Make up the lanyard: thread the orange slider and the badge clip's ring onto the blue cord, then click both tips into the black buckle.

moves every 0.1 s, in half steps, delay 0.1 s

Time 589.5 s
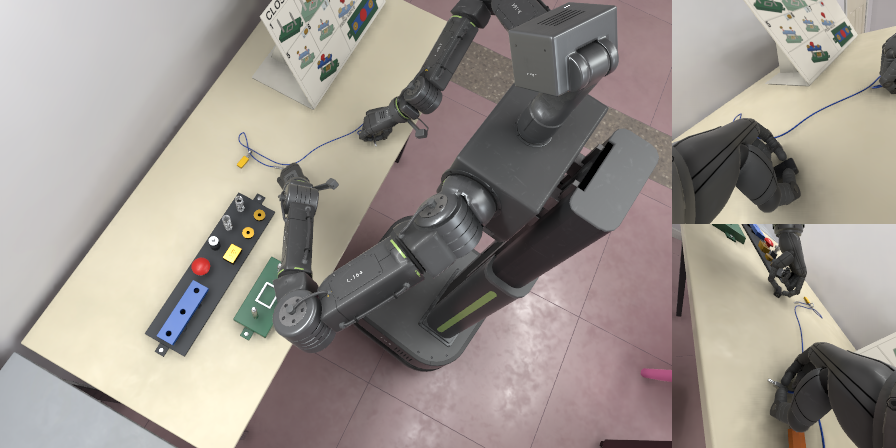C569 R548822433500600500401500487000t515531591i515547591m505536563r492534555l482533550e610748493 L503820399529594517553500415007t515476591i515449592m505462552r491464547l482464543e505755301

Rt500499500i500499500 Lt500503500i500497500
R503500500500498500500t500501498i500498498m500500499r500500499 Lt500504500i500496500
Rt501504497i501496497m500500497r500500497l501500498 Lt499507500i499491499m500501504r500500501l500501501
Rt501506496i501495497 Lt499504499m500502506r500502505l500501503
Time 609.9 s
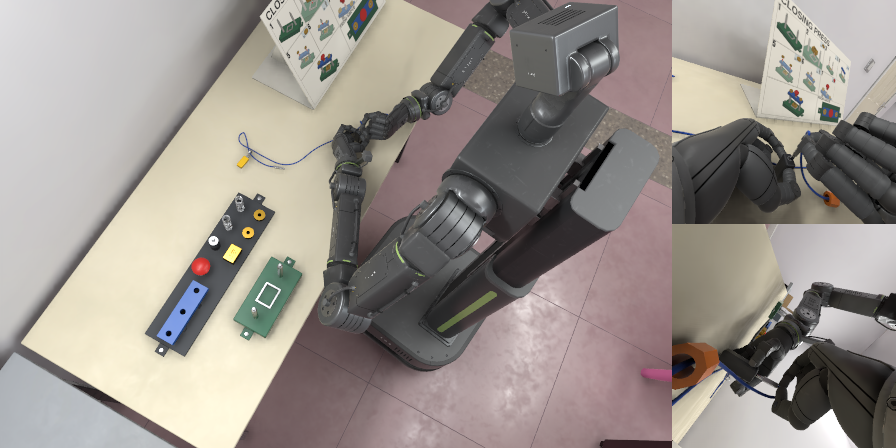C569 R537801432402510515484488402000t515533591i516543592m506538553r492536547l481535543e625755493 L538815433560540569577494436007t515475591i516449592m505462552r491464547l482465543e527788314

hold
R500500497
hold
hold
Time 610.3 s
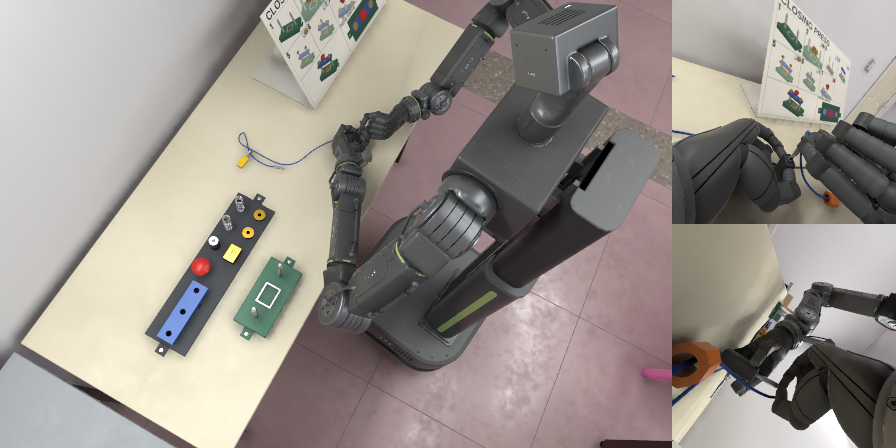C569 R537802432402510515484488402000t515533591i516543592m506538553r492536547l481535543e625755493 L538815433560540569577494436007t515475591i516449592m505462552r491464547l482465543e527788314

R501500499
hold
Rt501510494i502491494
Rt501507496i502494496r500501500
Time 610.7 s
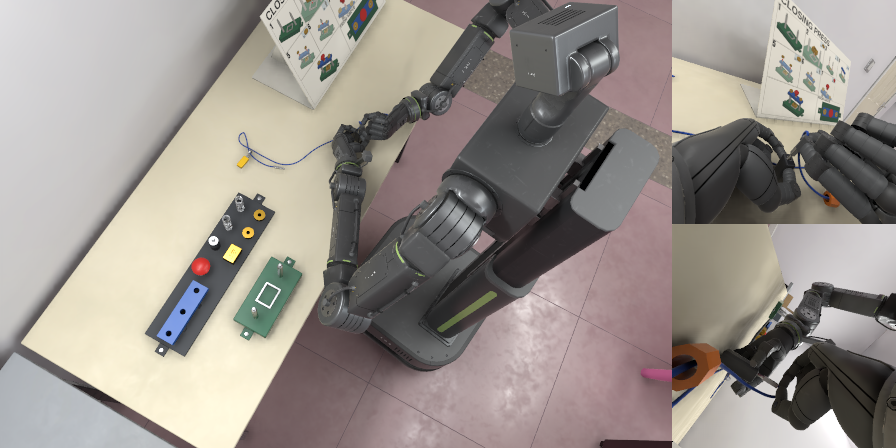C569 R537802432402510515484488402000t515533591i516543592m506538553r492536547l481535543e625755493 L538815433560540569577494436007t515475591i516449592m505462552r491464547l482465543e527788314

Rt500506497i501495497
Rt500506497l501500501
Rm500500501r500499501l501499501
hold
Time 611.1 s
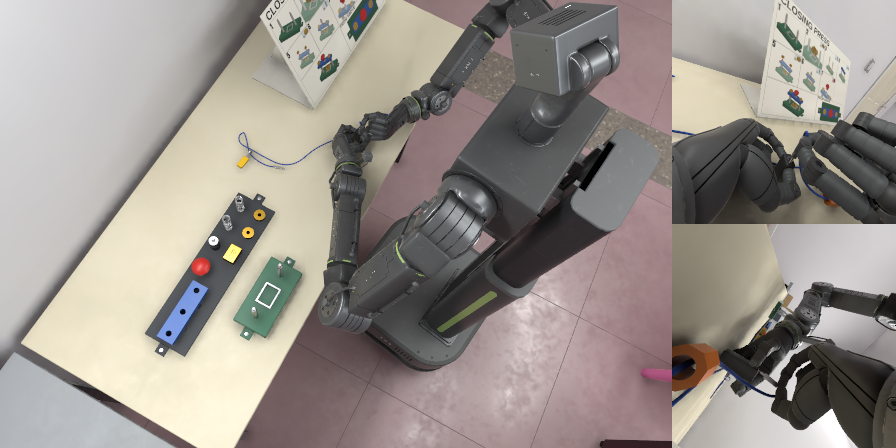C569 R537802432402510515484488402000t514533591i516543592m506538553r492536547l482535543e625755493 L538815433560540569577495436007t515475591i516449592m505462552r491464547l482465543e527788314

hold
hold
Ri501494496
Rr499501499
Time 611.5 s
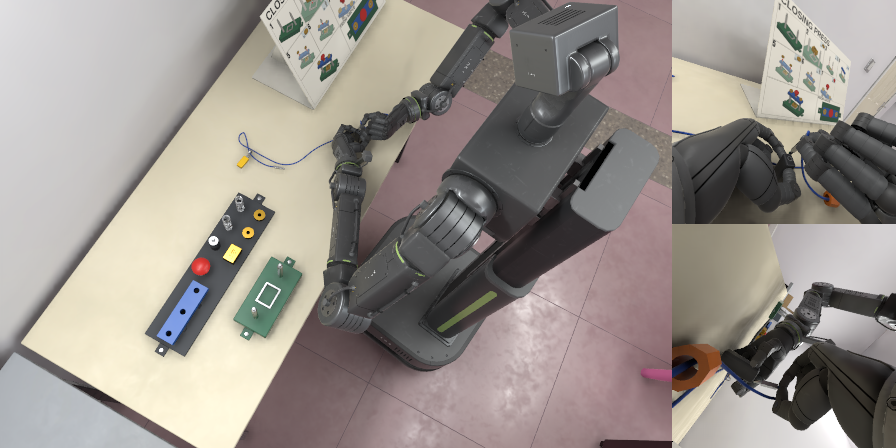C569 R537802432402510515484488402000t514533591i516543592m506538554r492535548l482534543e625755493 L538815433560540569577494436007t515475591i516449592m505462552r491464547l482465543e527788314

Rt501506496
Rt501507496m500500499l500501499
hold
R503500500i501493496
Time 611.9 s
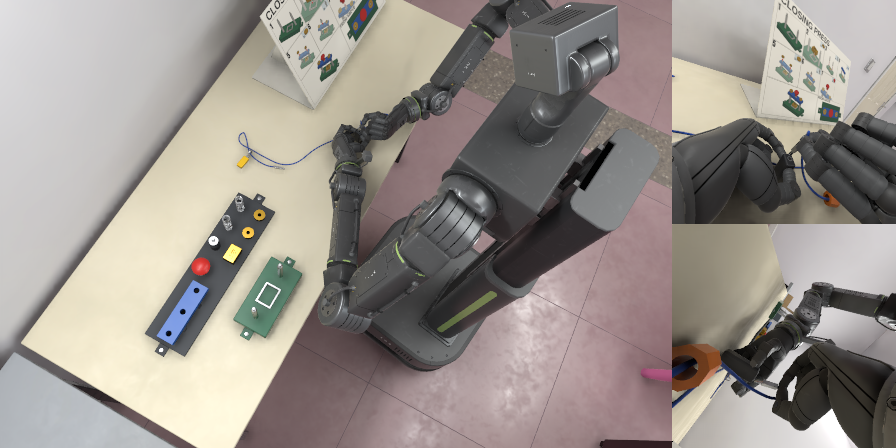C569 R537802432402510515484488402000t514533591i516543592m506538553r491536547l482535543e625755493 L538815433560540569577494436007t515475591i516449592m505462552r491464547l482465543e527788314

R504500498
R505500497
R505498497i502493495
R505498497t502508495
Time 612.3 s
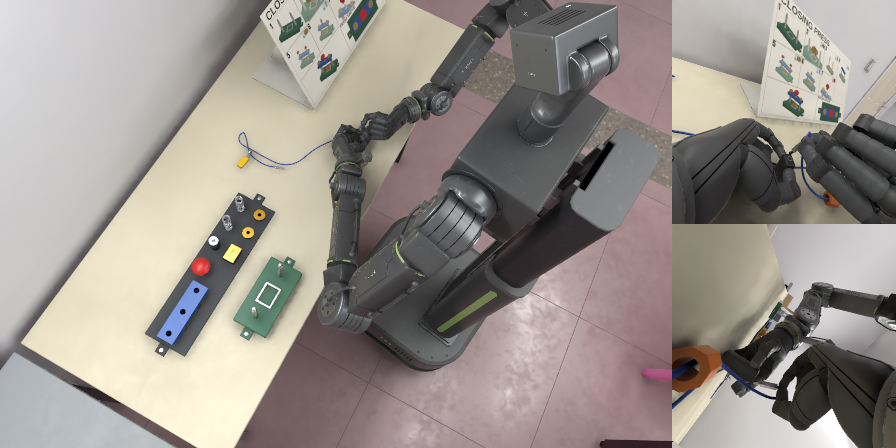C569 R537802432402510515484488402000t514533591i516543592m506538553r491536547l482535543e625755493 L538815433560540569577494436007t515475591i516449592m505462552r491464547l482465543e527788314

R505498497
hold
Rt502509495i502492495
R501500499
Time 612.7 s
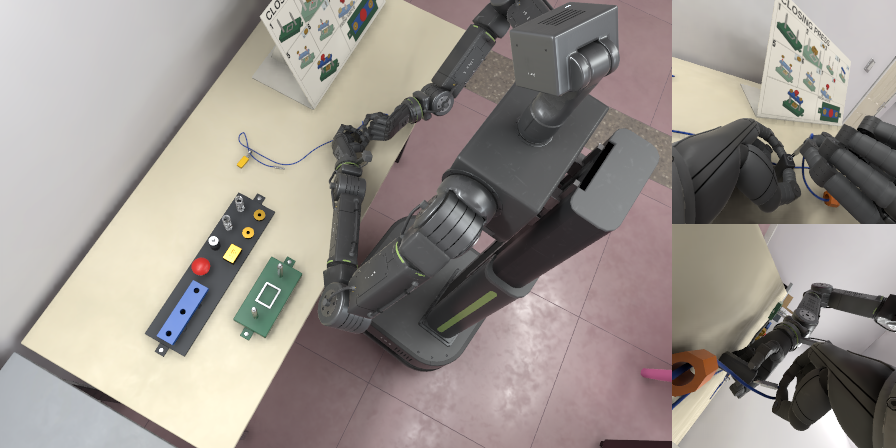C569 R538802432402510515484488402000t514533591i516543592m506538553r491536547l482535543e626755493 L538815433560540569577494436007t515475591i516449592m505462552r491464547l482465543e527788314

hold
hold
hold
R501500496t502510495
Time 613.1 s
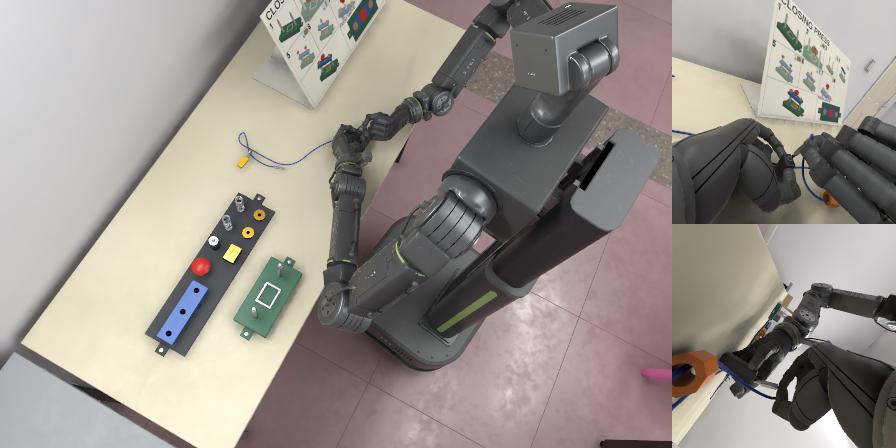C569 R538802432402510515484488402000t514533591i516543592m506538553r491536547l482535543e626755493 L538815433560540569577494436007t515475591i516449592m505462552r491464547l482465543e527788314

Ri502491494
R500500494
Rt502510494
R501498496
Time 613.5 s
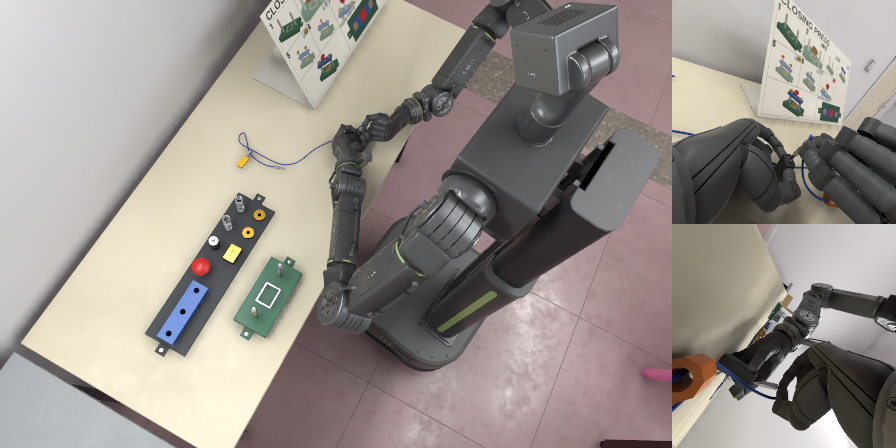C569 R538802431402510515484487402000t514533591i516543592m506538553r491536547l482535543e625756493 L538815433560540569577494436007t515475591i516449592m505462552r491464547l482465543e527788314

hold
Rt502511494
Ri502490493
hold
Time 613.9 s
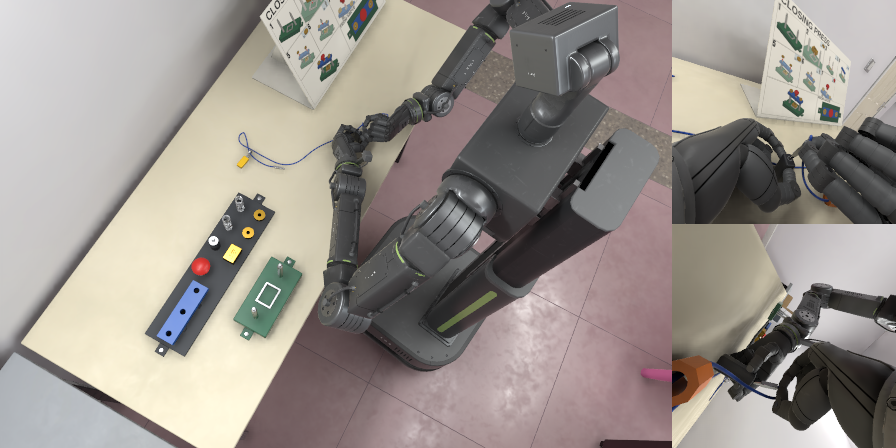C569 R538802431402510515484487402000t514533591i516543592m506538553r491536547l482535543e625756493 L538815433560540569577494436007t515475591i516449592m505462552r491464547l482465543e527788314

hold
hold
hold
R499498499497500497500
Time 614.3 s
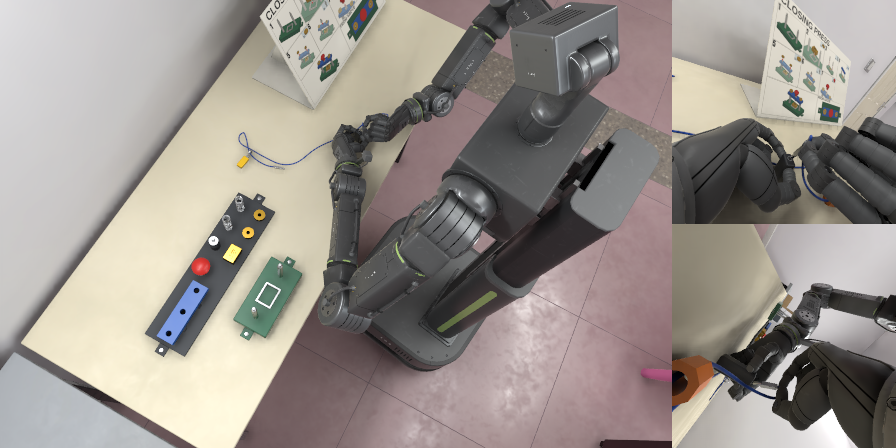C569 R538802431402510515484488402000t514533591i516543592m506538553r491536547l482535543e625756493 L538815433560540569577494436007t515475591i516449592m505462552r491464547l482465543e527788314

R499496499493500493500
R497494500489500488500
R496492502485502484500 Lt503482490
R493494505480500480500e493482507
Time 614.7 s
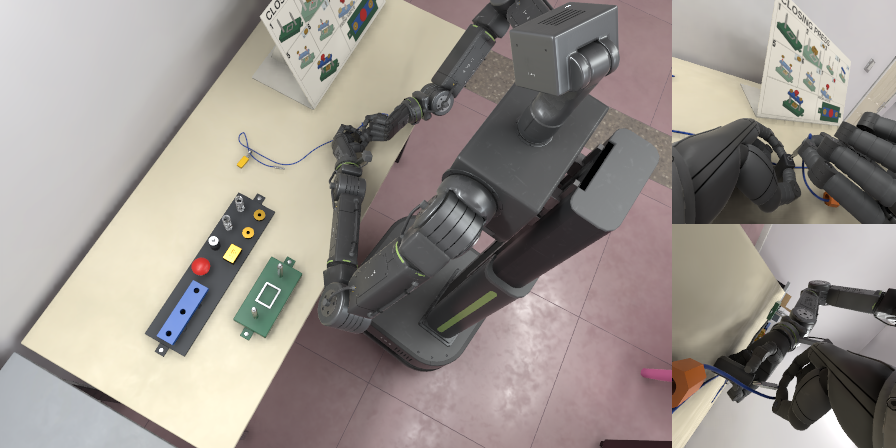C569 R537801431402515514483484403000t514533591i516543592m506538553r491536547l482535543e625755493 L538815433560540569577494436007t515475591i516449592m505462552r491464547l482465543e527788314

R493494505478500480500e495480509
R495496506478500480500e493480507 L501500499
R495498506482500484500e496486504
R497500503487500488500
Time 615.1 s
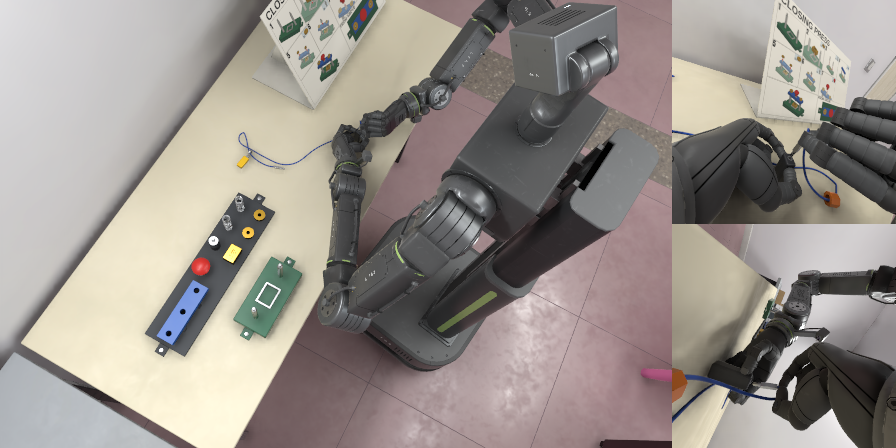C569 R536801432405528512480474405000t514533591i516543592m506538553r491536547l482535543e625752494 L538815433560540569577494436007t516475591i516449592m505462552r491464547l482465543e526788314

R499500501491500492500
hold
hold
hold
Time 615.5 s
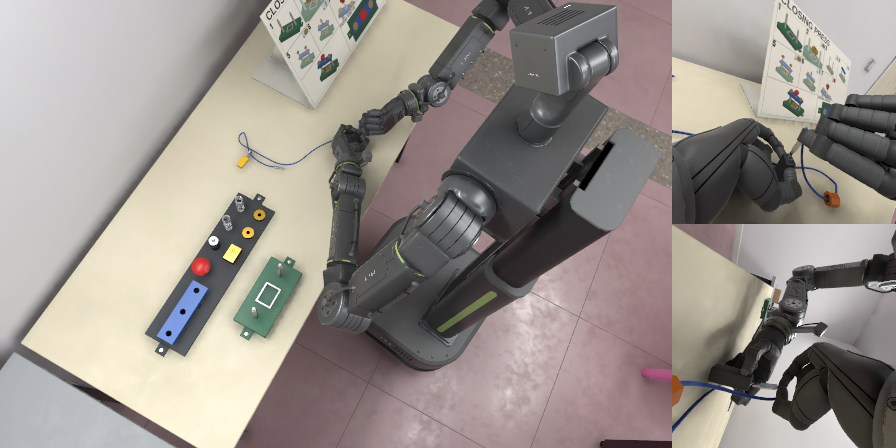C569 R536801432406533510479470407000t514533591i516543592m506538553r491536547l482535543e625751495 L538815433560540569577494436007t517475591i516449592m505462552r491464547l482465543e526788314

hold
hold
hold
hold
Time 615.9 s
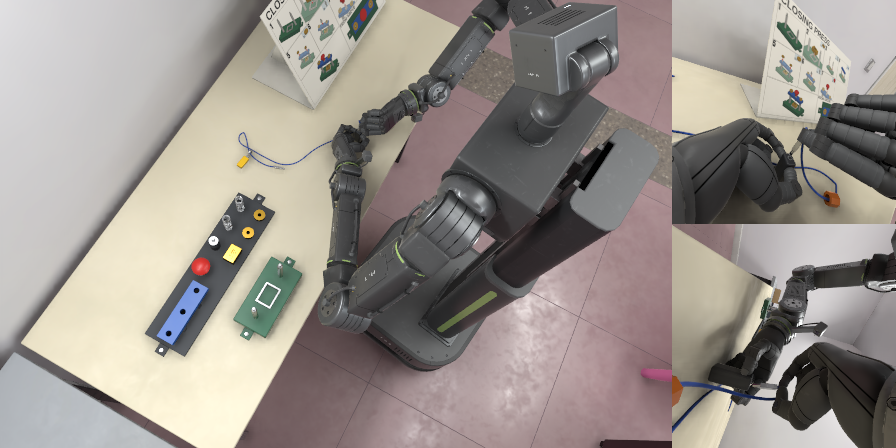C569 R536801432406533510479470407000t514533591i516543592m506538553r491536547l482535543e625751495 L538815433560540569577494436007t517475591i516449592m505462552r491464547l482465543e527788314

hold
R501500496
R502500494
R504500493
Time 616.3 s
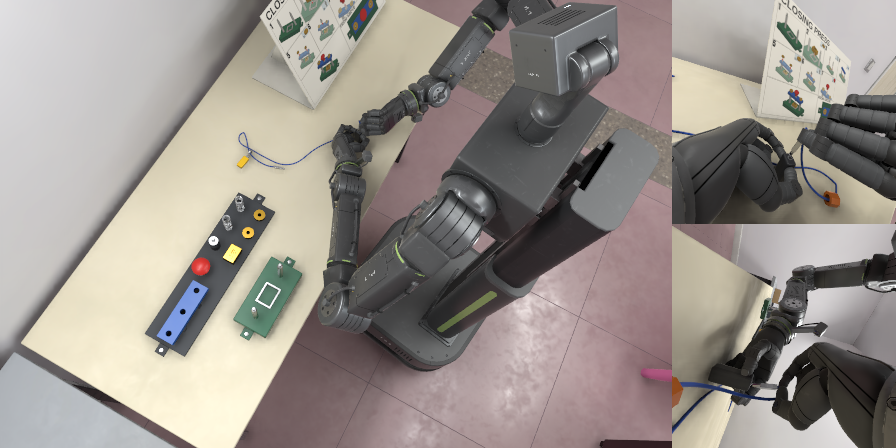C569 R536801432406533510479470407000t514533591i516543592m506538553r491536547l482535543e625751495 L538815433560540569577494436007t517475591i516450592m505462552r491464547l482465543e527788314

hold
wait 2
R501500499
R501502499
hold
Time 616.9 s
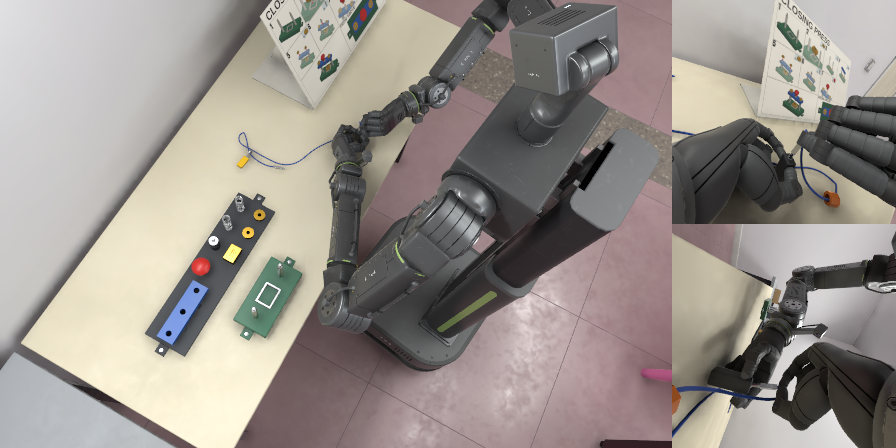C569 R536802431406533510479470407000t514533591i516543592m506538553r491536547l482535543e624752494 L538815433560540569577494436007t517475591i516450592m505462552r491464547l482465543e527788314

R501504499
Rt502510494i502491494
Rt501507496i501494496
Ri502493496 Lt500483491i503516489
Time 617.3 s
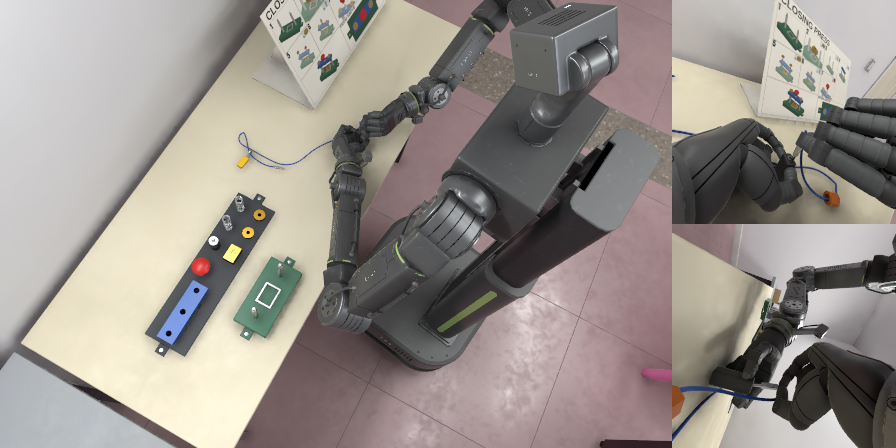C569 R536802431406533510479470407000t514533591i516543592m506538553r491536547l482535543e624752494 L538815433560540569577494436007t517475591i516450592m505462552r491464547l482465543e527788314

Rt502509495i502492495 Lt500481490i503517488
Ri501491494
Rt502510494i500490493
Rt503510494
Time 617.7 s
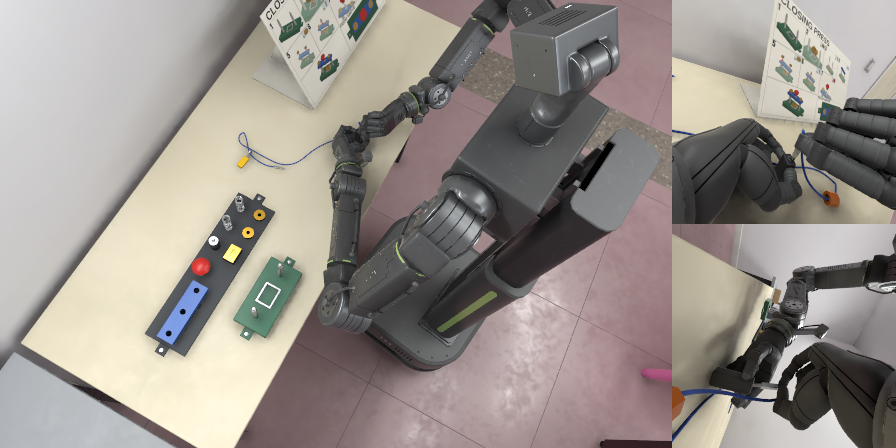C569 R536802431406533510479470407000t513534591i516544592m506538553r491536547l482535543e624752494 L538815433560540569577495436007t517475591i515450592m505462552r491464547l482465543e527788314

hold
hold
hold
hold
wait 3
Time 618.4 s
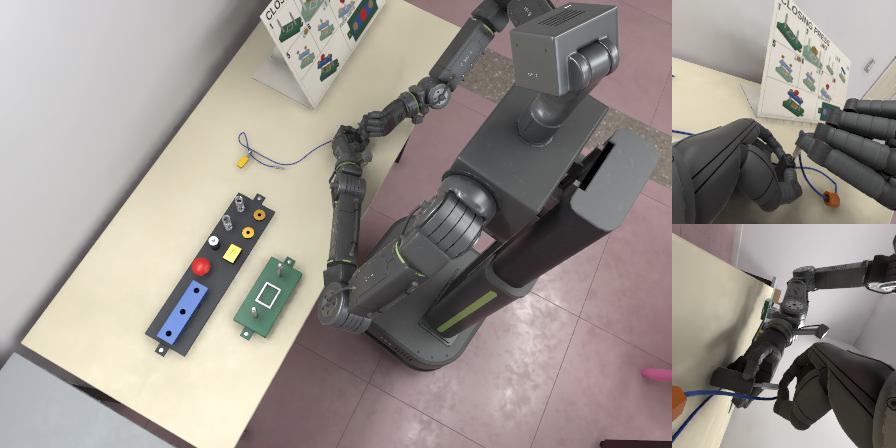C569 R536802431406533510479470407000t513534591i516544592m506538553r491536547l482535543e624752494 L538815433560540569577495436007t517475591i515450592m505462552r491464547l482465543e527788314

hold
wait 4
Lt499481489
hold
hold
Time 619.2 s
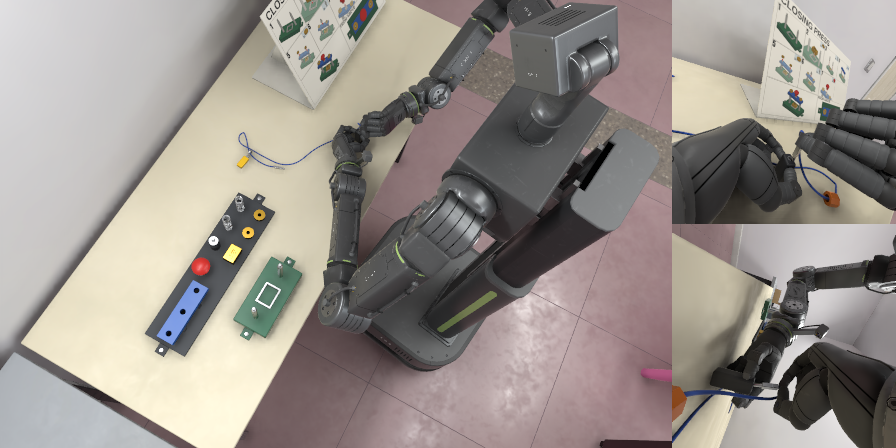C569 R536802431406533510479470407000t513534591i516543592m506538553r491536547l482535543e624752494 L538815433560540569577495436007t516475591i515449592m505462552r491464547l482465543e527788314

hold
hold
hold
hold
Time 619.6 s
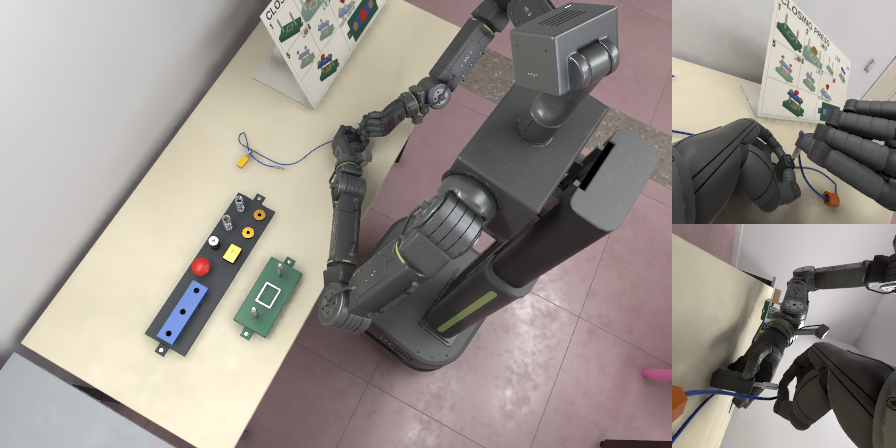C569 R536802431406533510479470407000t513534591i516543592m506538553r491536547l482535543e624752494 L538815433560540569577495436007t515475591i515449592m505462552r491464547l482465543e527788314

R503500500
hold
R504500501
R506500502
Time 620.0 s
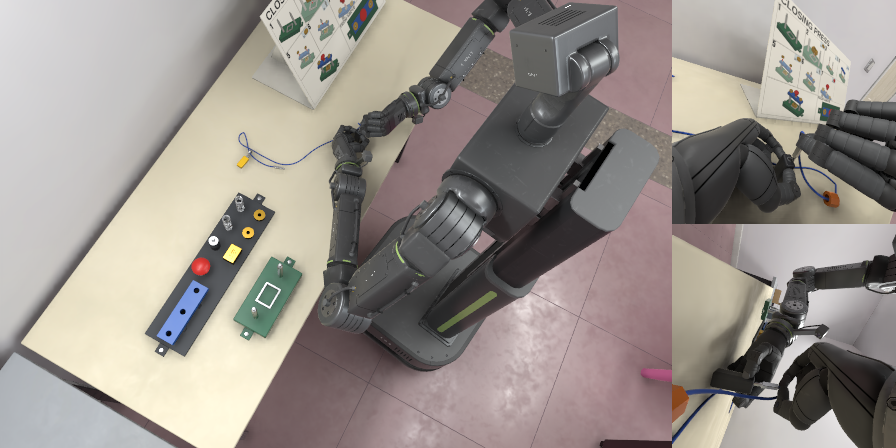C569 R537802432406533510479470407000t513534591i516543592m506538553r491536547l482535543e625752494 L538815433560540569577495436007t515475591i515449592m505462552r491464547l482465543e527788314

R507500501
R507500501
hold
R504502501
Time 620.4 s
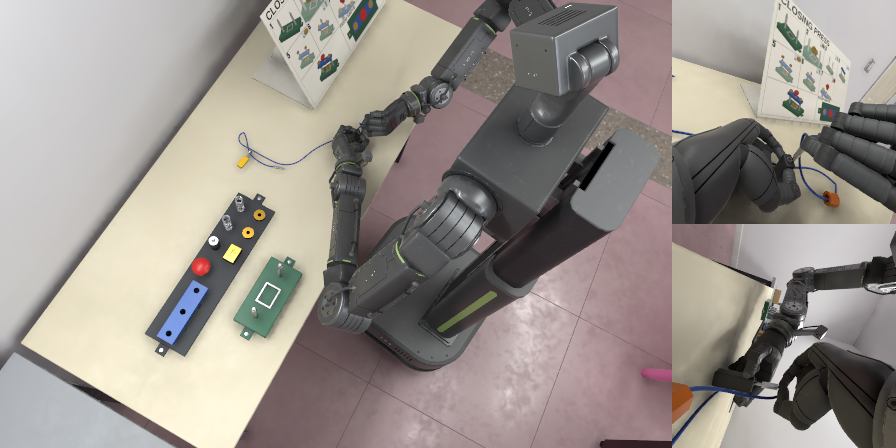C569 R538802432406533510479470407000t513534591i516543592m506538553r491536547l482535543e625751495 L538815433560540569577495436007t515475591i515449592m505462552r491464547l482465543e527788314

hold
hold
hold
hold
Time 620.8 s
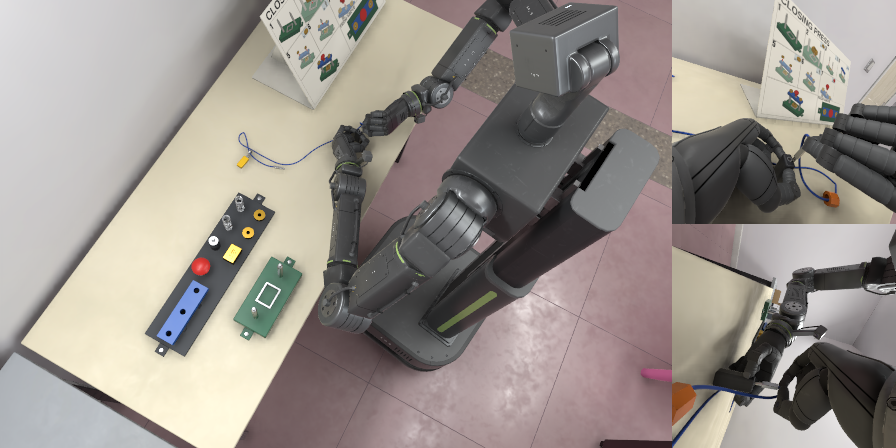C569 R538802432406533510479470407000t513534591i516544592m506538553r491536547l482535543e626751495 L538815433560540569577495436007t515475591i515449592m505462552r491464547l482465543e527788314

hold
hold
hold
hold
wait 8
